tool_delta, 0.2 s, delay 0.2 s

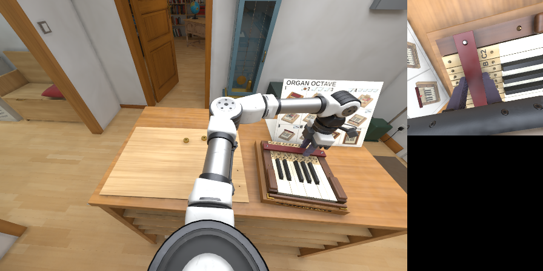R 419 478 385, -1 100 1, -15 0 -99, 29. Base. Camera 1459, 0 71 70, 100 0 0

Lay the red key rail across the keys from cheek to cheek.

R500500506500500499472 B500500500
